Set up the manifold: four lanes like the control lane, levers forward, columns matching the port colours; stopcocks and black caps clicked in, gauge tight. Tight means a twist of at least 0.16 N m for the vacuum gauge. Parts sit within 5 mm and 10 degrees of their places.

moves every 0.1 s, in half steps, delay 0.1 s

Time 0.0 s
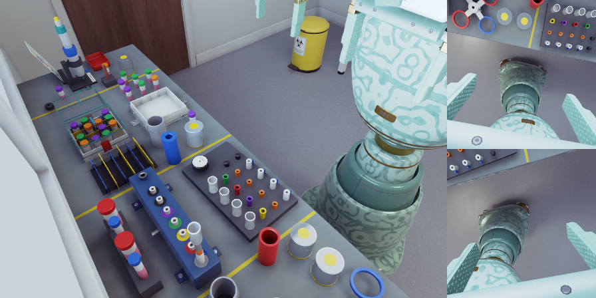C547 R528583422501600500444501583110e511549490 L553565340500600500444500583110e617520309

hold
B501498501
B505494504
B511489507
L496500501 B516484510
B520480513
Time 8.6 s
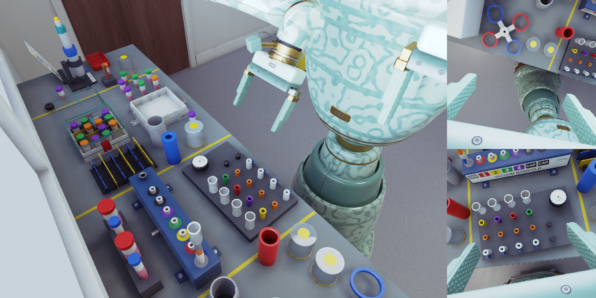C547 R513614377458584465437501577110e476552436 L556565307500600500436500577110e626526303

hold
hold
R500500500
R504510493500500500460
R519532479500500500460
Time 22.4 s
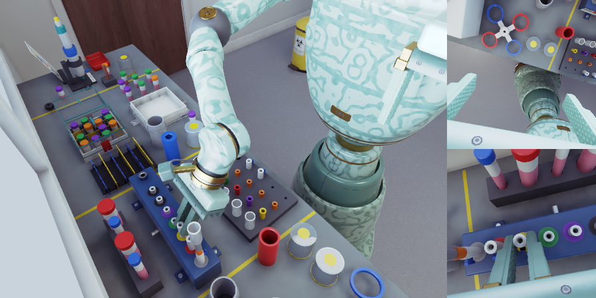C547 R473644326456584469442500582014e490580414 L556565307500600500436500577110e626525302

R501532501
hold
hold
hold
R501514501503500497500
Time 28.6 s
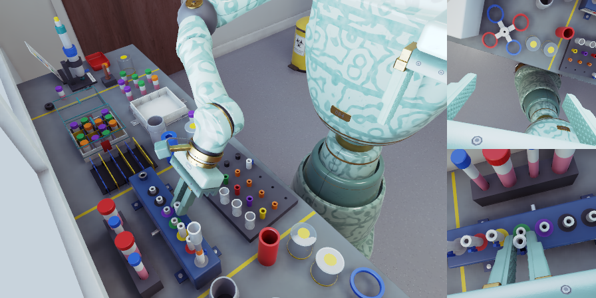C547 R469640335456584468442501582014e483578423 L556565307500600500436500577110e627526303

hold
hold
hold
hold
R501500499
hold
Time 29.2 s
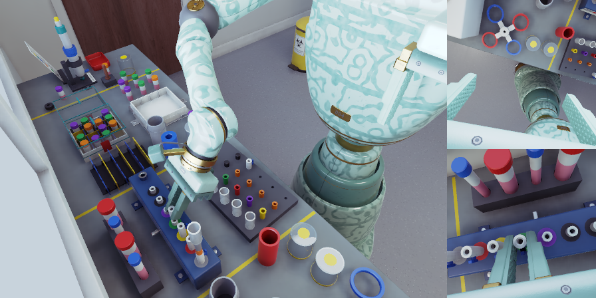C547 R467641334456584468442501582014e483579422 L556565307500600500436500577110e627526303

R501500499
hold
hold
hold
R500506500
R497512500
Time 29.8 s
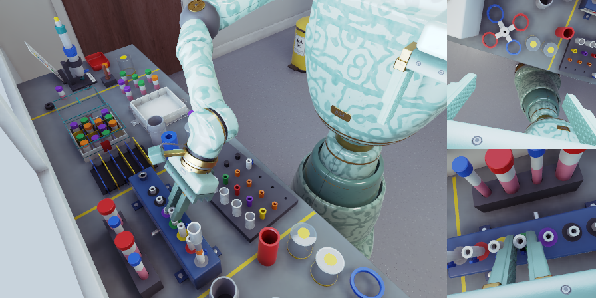C547 R468641333456584468442501582014e484579422 L556565307500600500436500577110e627526303

R497516500
R500518500
R501532501501500499500e507510493
R500536500
R501532501
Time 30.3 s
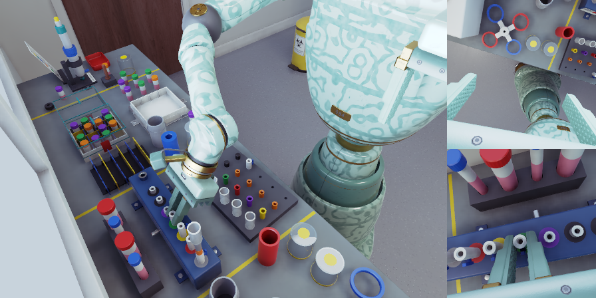C547 R467645333455583468442501582014e485580421 L557565307500600500436500577110e626525302

hold
hold
hold
R501516501503500497500
R501504501501500499500
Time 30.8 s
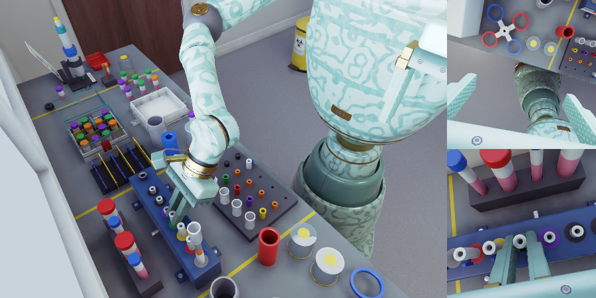C547 R467645333454583467442501582014e485581421 L557565307500600500436500577110e626526302

R501500501
hold
hold
hold
R500500500500500500511
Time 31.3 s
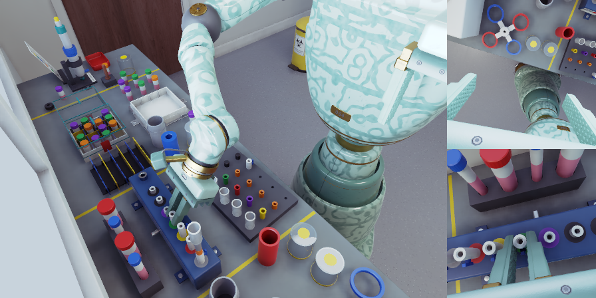C547 R467645333455583468442500582014e484581421 L556565307500600500436500577110e627525303

hold
hold
R501498501
R504494504
R515478513
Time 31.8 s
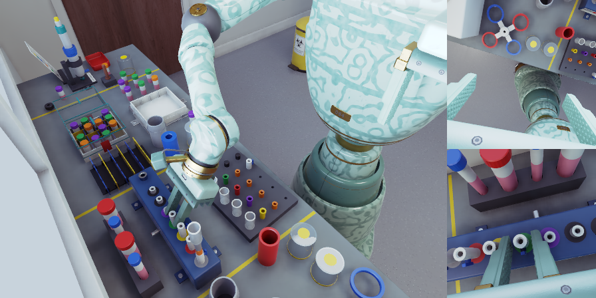C547 R467644333455583468443500582025e484580422 L556565307500600500436500577110e627525303

R531464526
R548474546500498500500
R559494563e474486539
R563510573501496499500
R563518573
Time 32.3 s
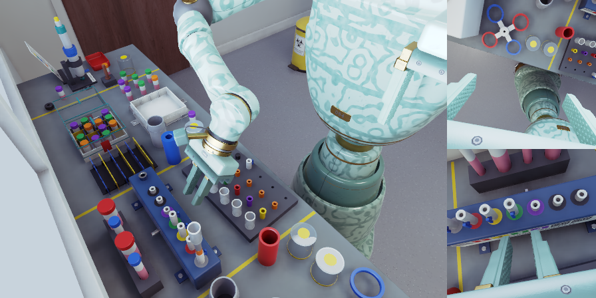C547 R480640346455583467441501580025e478577431 L556565307500600500436500577110e626526303

R563520573501496499500
R564522574501496499500
R564522574501496499500
R563522573e497510520
R563522573503496500500
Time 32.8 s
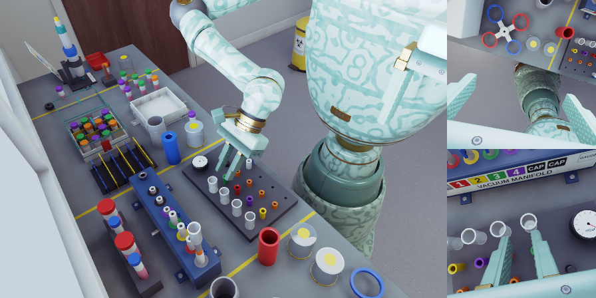C547 R497646366457583465438501578025e476580439 L556565307500600500436500577110e627526303

R563522570503496500500
R555524558501498499500
R543520544
R525512526
hold
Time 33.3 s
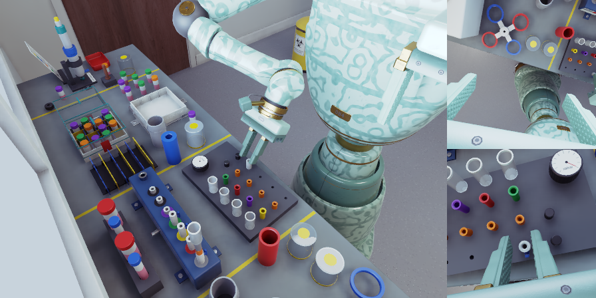C547 R510651380458584465436500577025e477586441 L556565307500600500436500577110e627525302

hold
R500500500
R500502500
R500514500
R500528500e504512496
R500530500
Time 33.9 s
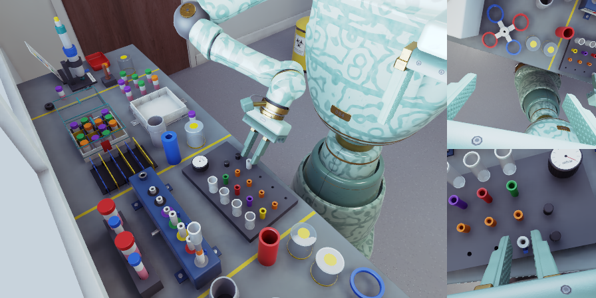C547 R510654380458584465436500577025e477588441 L556565307500600500436500577110e627526302

R499526501
R500516503
hold
hold
hold
R500498500500500500475
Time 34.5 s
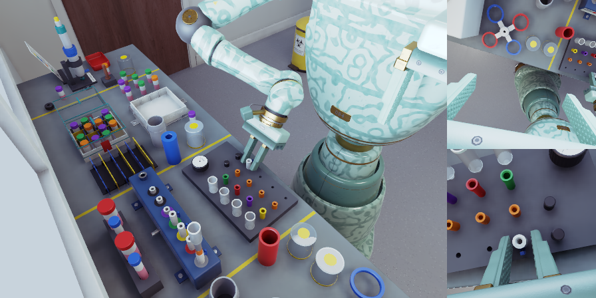C547 R510659380458584465436500577025e478590441 L556565307500600500436500577110e626526303

hold
hold
hold
R500490500
R500470500
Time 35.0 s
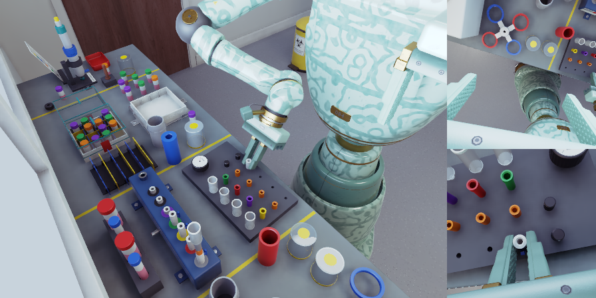C547 R510658380458584465436500577014e478589441 L556565307500600500436500577110e626526303

R493448493
R479428481
R458432463
R435460446500504500500
R420480433500506500500e497474494
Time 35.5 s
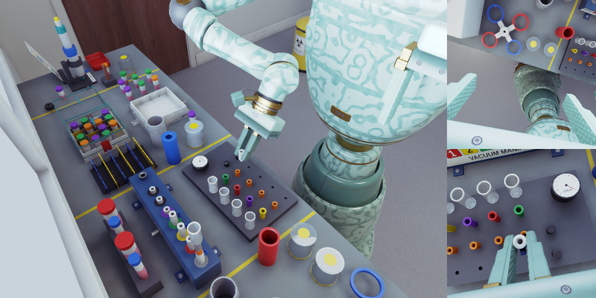C547 R503643374458584466437500577014e475580442 L556565307500600500436500577110e626526303

R416488429500504500500e500482489
R416490429499504501500e503490486
R416490429499504501500
R416490429497504500500
R414494430497504500500
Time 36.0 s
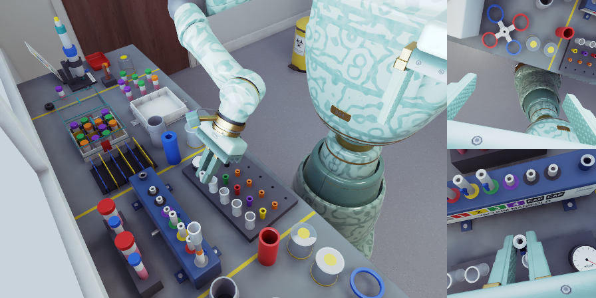C547 R480640354457584468441500581014e476576438 L556565307500600500436500577110e627525303

R420500436
R431506447
R454508464
R479504484
hold
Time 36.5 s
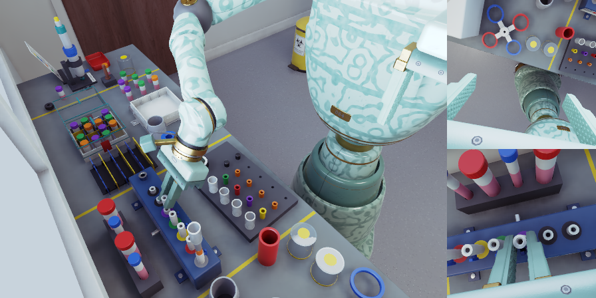C547 R462641340457584468442501581014e479578430 L556565307500600500436500577110e627525303

hold
hold
R500506500
R500512500
R500516500
